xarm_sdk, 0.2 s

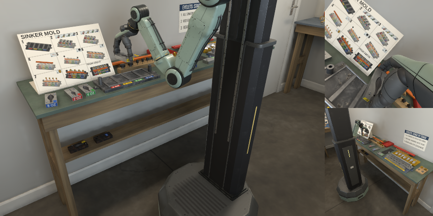R 225 -487 988, 0 -1 -100, 13 -99 1, 102, tips 20 -2 150, 31 120 150, 8 119 150, -14 52 67. Base. Camera 844 719 1420, -51 -71 -49, -81 59 -1
arm.set_servo_cartesian([224.9, -487.0, 988.4, 179.3, 0.0, 7.3])
arm.set_gripper_position(754)
arm.move_thumb(19.7, -1.9, 149.6)
arm.move_index(31.0, 119.7, 150.3)
arm.move_middle(8.3, 119.0, 150.0)
arm.move_ring(-14.2, 52.0, 67.4)
base.move(0.0, 0.0, 0.0)

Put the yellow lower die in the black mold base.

arm.set_servo_cartesian([223.3, -486.8, 989.7, 179.3, -0.1, 7.4])
arm.set_gripper_position(645)
arm.move_thumb(20.5, 34.5, 149.4)
arm.move_index(29.9, 101.5, 153.3)
arm.move_middle(7.8, 100.2, 150.0)
arm.move_ring(-14.3, 52.1, 67.5)
base.move(0.1, 0.0, 0.0)
